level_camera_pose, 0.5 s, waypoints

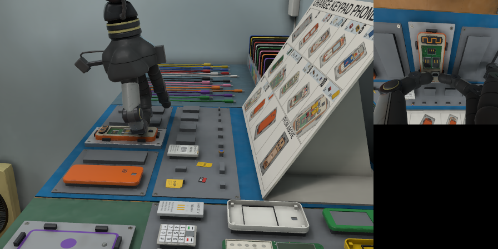R -82 270 703, 15 99 1, 7 -2 100, 11, tips 0 -19 158, 30 118 163, 0 15 160, -30 116 164. Camera 293, 0 35 94, 100 0 0
R479568426515599501507498600011t500500500i500500500m500500500r500500500

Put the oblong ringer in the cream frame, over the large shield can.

R479567425515599501507497600009t500501499m500499499r500504497
